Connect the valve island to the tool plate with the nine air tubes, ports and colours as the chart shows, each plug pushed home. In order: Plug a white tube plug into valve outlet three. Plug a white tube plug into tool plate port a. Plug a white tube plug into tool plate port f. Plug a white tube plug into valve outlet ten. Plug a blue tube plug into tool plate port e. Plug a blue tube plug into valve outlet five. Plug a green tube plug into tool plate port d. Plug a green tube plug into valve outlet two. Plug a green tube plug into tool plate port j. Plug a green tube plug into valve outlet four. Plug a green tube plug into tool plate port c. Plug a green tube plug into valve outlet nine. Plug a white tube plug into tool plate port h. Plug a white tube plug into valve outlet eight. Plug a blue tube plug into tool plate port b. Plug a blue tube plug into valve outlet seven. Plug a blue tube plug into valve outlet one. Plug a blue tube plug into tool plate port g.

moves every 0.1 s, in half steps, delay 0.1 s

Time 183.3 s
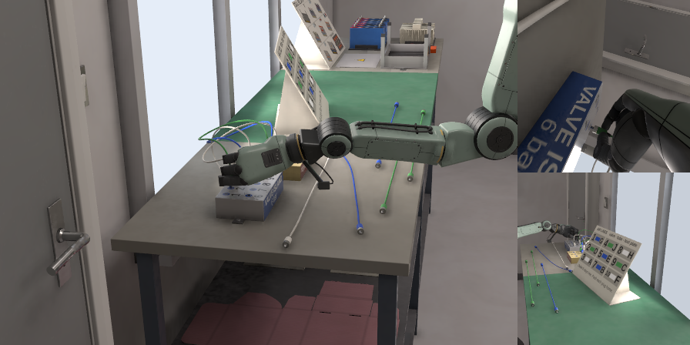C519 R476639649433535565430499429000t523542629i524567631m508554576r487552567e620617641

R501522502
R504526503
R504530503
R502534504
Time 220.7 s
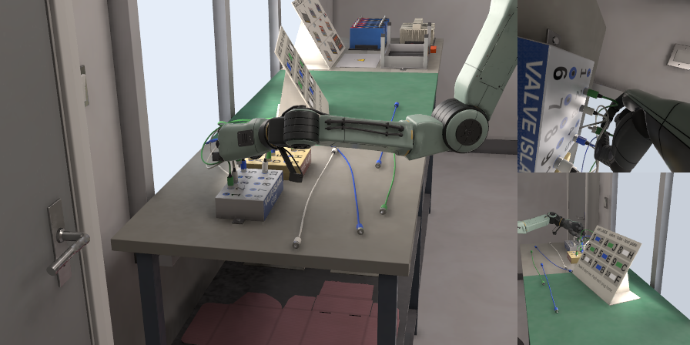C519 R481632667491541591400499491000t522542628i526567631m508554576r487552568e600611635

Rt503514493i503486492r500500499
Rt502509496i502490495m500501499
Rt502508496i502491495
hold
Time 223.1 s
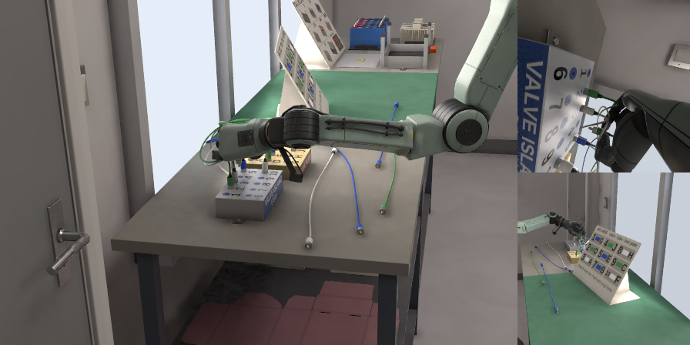C519 R481632667491542591400499491000t521542628i525567631m508555575r487552567e600611635

hold
hold
hold
hold
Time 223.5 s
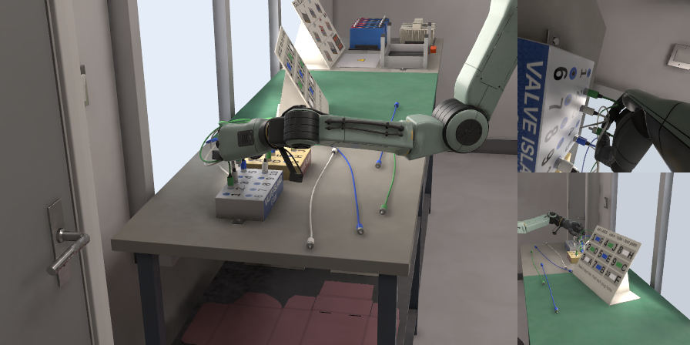C519 R481632667491542591400499491000t521542628i525567631m508555575r487552567e600611635

hold
hold
hold
hold
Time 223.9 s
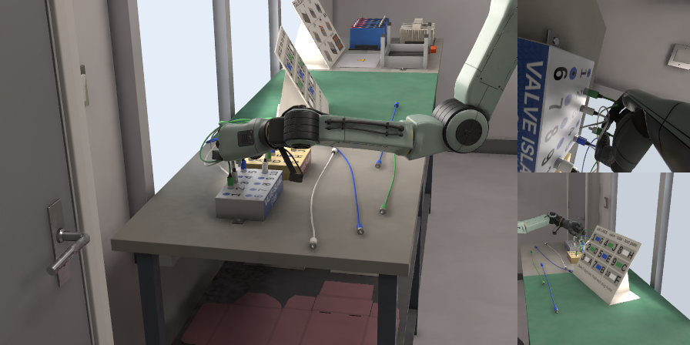C519 R481632667491542591400499491000t521542628i525567631m508555575r487552567e600611635

hold
hold
hold
hold
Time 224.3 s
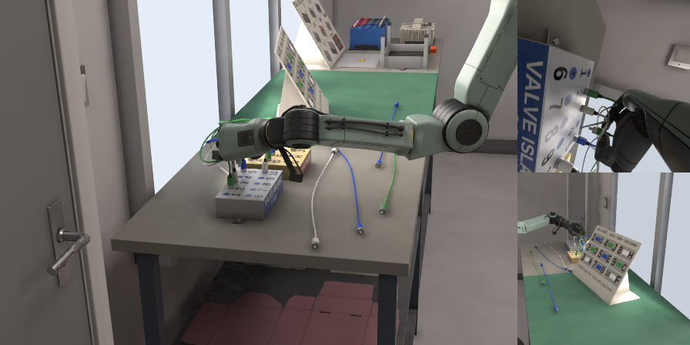C519 R481632667491542591400499491000t521542628i525567631m508555575r487552567e600611635

hold
hold
hold
hold
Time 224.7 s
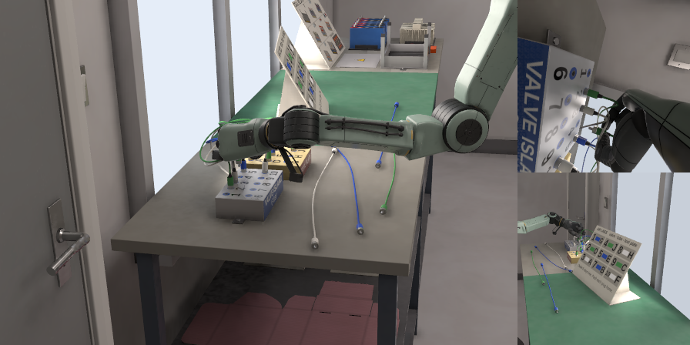C519 R481632667491542591400499491000t521542628i525567631m508555575r487552567e600611635

hold
hold
hold
R502510499503506507500
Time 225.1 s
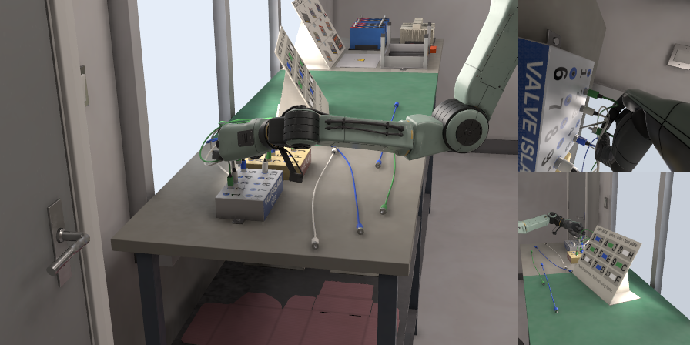C519 R481632667491542591400499491000t521542628i525567631m508555575r487552567e600611635

R502520499505512515500
R502522499503510512500t502510496i501490495m500499501r500500501
R499520498503504505500t503511495i502488494
R500516500502502504500t503513494i503487493
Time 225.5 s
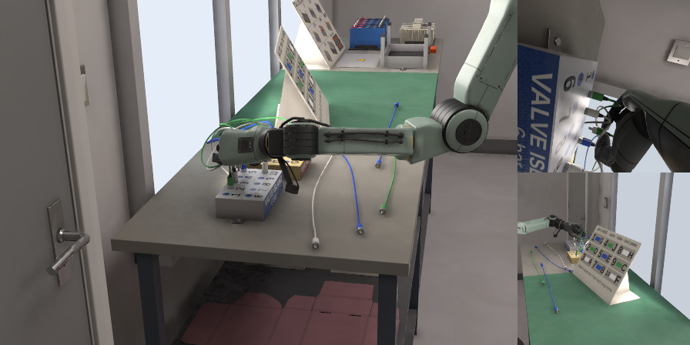C519 R481635667494539592400492497000t521542628i524567631m508554575r487552567e600610634

R500516500t503515493i503485491
R500514500t503517492i502484490
R500514500t504519490i501482488
hold
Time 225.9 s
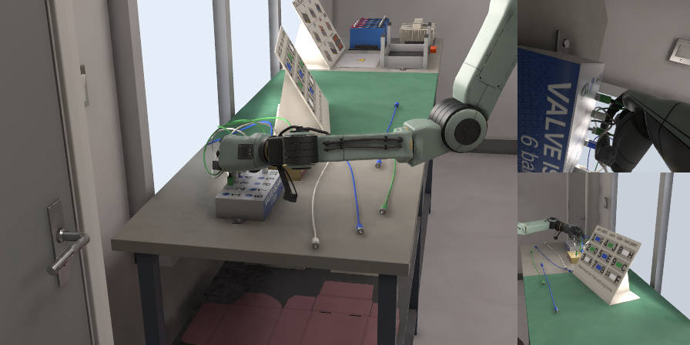C519 R481638667494538592400491498000t520542629i527567632m508554576r487552568e599610634

hold
R500506500
hold
hold
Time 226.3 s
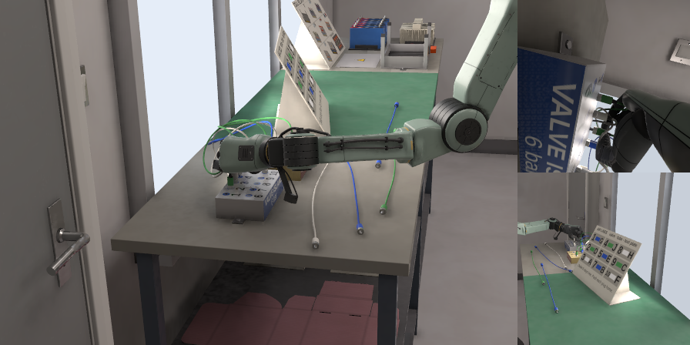C519 R481639667494539592400490498000t520542629i525567631m508554576r487552568e599610634

R500510500
R502516499
R503520501
R503522501
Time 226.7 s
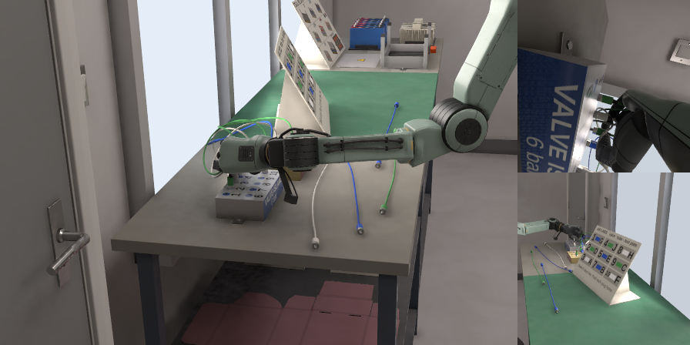C519 R481639667494539592401490498000t519542629i525567631m508554576r487552568e599610634

hold
hold
R502520499
R500522500
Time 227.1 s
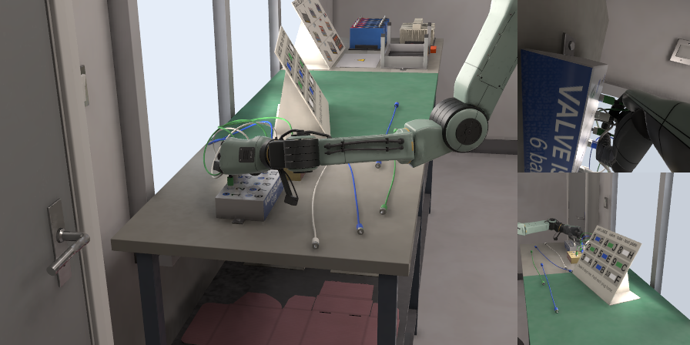C519 R482640667494539592401490498000t519542628i525567631m508554576r487552568e599610634

R500526500
R501528502
R502526499
R502530499
